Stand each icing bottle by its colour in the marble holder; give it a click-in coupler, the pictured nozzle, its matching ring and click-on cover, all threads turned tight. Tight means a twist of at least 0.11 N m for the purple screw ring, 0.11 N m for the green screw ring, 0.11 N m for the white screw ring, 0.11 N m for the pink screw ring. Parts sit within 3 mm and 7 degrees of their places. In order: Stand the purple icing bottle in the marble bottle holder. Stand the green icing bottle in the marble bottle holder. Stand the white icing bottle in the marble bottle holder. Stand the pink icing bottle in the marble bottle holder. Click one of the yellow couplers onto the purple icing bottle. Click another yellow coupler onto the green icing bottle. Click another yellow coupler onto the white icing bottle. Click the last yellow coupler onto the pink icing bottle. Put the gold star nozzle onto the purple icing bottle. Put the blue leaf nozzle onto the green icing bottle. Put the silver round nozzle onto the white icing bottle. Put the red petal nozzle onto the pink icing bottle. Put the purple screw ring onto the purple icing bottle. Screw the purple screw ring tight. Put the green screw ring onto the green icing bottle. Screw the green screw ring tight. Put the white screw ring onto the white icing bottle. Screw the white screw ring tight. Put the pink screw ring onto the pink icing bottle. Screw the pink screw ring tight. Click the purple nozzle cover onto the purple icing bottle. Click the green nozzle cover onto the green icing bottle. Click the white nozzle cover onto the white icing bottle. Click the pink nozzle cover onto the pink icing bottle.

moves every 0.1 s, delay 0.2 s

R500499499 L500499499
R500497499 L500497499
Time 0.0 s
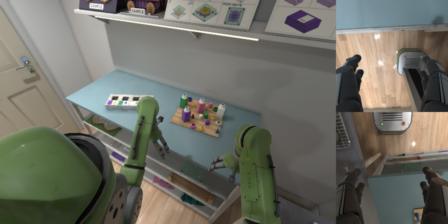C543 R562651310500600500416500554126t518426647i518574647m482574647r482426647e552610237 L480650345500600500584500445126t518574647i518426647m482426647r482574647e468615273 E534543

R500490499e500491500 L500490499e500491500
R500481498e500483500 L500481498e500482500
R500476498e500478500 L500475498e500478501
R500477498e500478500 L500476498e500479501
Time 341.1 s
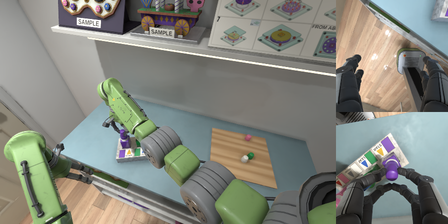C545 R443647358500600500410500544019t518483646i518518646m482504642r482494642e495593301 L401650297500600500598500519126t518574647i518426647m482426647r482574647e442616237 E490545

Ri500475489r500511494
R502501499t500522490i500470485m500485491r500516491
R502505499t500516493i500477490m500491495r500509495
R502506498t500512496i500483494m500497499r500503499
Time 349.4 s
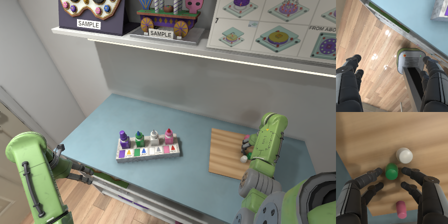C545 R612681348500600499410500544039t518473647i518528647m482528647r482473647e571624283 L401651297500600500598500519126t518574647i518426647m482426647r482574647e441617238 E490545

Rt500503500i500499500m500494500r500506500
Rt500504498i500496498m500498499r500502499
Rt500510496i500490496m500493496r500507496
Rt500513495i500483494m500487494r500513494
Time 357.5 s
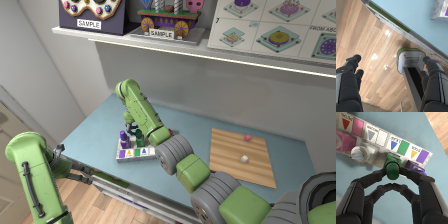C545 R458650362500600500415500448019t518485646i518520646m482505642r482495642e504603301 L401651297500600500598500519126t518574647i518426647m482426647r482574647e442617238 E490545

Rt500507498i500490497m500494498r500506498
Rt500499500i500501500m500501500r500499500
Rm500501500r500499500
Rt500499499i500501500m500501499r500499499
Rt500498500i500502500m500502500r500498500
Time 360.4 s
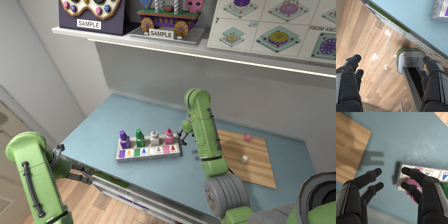C545 R528649347499600500404500472041t518471646i518528647m482528646r482473646e540613276 L401651297500600500598500519126t518574647i518426647m482426647r482574647e442617238 E490545

R553512504500506499500
R554512503500506499500
R553512502500506499500
R553512500500506499500
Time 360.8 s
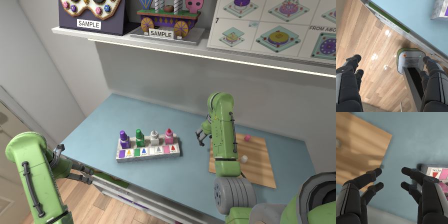C545 R550655350499600500402499481041t518471646i518528647m482528646r482473646e547617277 L401651297500600500598500519126t518574647i518426647m482426647r482574647e442617238 E490545

R553512499500506499500
R553512496501506499500
R553512493501505499500
R551512489500505499500
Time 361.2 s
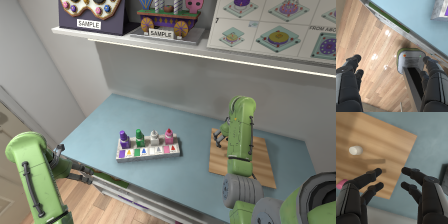C545 R573660350499600500401499490041t518471646i518528647m482528646r482473646e554620279 L401651297500600500598500519126t518574647i518426647m482426647r482574647e441617238 E490545

R547512487500505499500
R538514487500504499500
R528516489500503499500
R516515493
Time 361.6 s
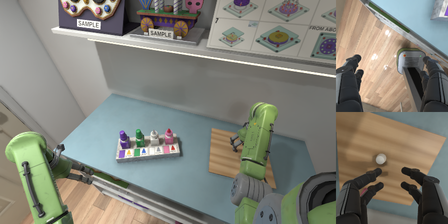C545 R595666346499600500400499497041t518471646i518528647m482528646r482473646e562622279 L401651297500600500598500519126t518574647i518426647m482426647r482574647e441617238 E490545

R507514496
R502508498
Re497480495
R499499499501500500500
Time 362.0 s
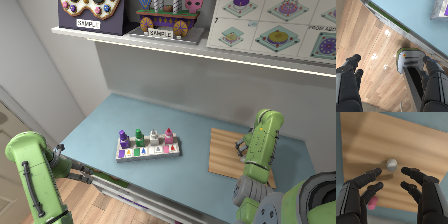C545 R601673344500600500400500499041t518471646i518528647m482528646r482473646e565625278 L401651297500600500598500519126t518574647i518426647m482426647r482574647e441617238 E490545

hold
hold
R499508498
R498516498499500500500
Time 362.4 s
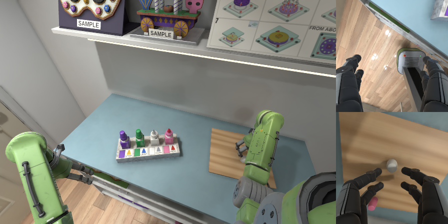C545 R601673344500600501400500499041t518471646i518528647m482528646r482473646e565626278 L401651297500600500598500519126t518574647i518426647m482426647r482574647e441617238 E490545

R499517498
R500514499
R500508499
hold
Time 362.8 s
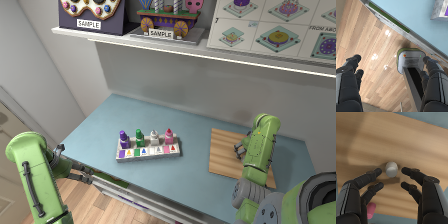C545 R601678344500600499400500499041t518471646i518528647m482528646r482473646e564628277 L401651297500600500598500519126t518574647i518426647m482426647r482574647e441617238 E490545

hold
Rt500502500i500497500m500497500r500502500
R499499499t500507500i500492500m500492500r500508500
Rt500511500i500488500m500488500r500512500
Rt500511500i500488500m500489500r500511500
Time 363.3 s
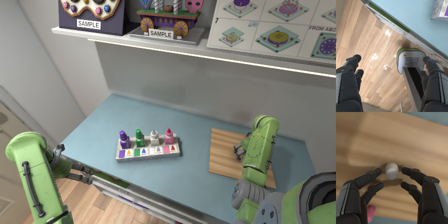C545 R601681344500600500400500499040t518472646i518528647m482527646r482473646e564629277 L401651297500600500598500519126t518574647i518426647m482426647r482574647e441617238 E490545

Rt500501500i500497499m500497499r500502499
Rt500504498i500492496m500494497r500506497
Rt501508496i500486494m500489495r500511495
Rt501511496i500485494m500487495r500513495
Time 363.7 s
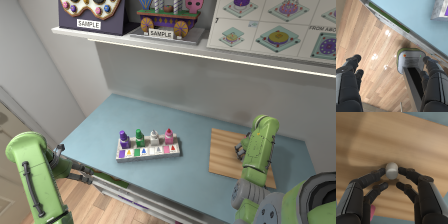C545 R601680344500600500400500499023t518480647i518520647m482516646r482484646e564629277 L401651297500600500598500519126t518574647i518426647m482426647r482574647e441617238 E490545

R500498499t500512496i500485495m500490496r500511496
R500489499i500485495m500494498r500506498
R498480499i500484495
R493472502501499499500
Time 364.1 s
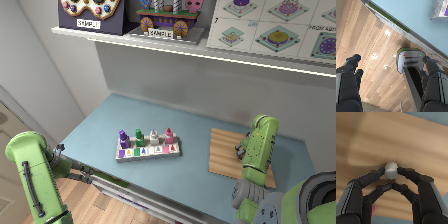C545 R601680344500600500400500499021t519481646i518518646m482506642r482493642e564629277 L401651297500600500598500519126t518574647i518426647m482426647r482574647e441617238 E490545

R485469506501496499500
R472473511500493500500
R460479515500490500500
R454482515500488500500
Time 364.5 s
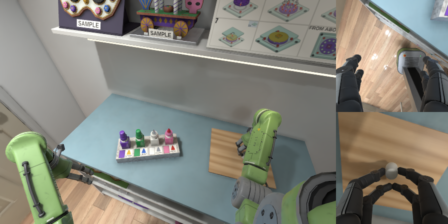C545 R598670345501600501400501496021t518481646i518518646m482506642r482494642e563625278 L401651297500600500598500519126t518574647i518426647m482426647r482574647e441617238 E490545

R452483512500487500500
R451483508500487501500
R450483506500487501500
R450483503500487501500
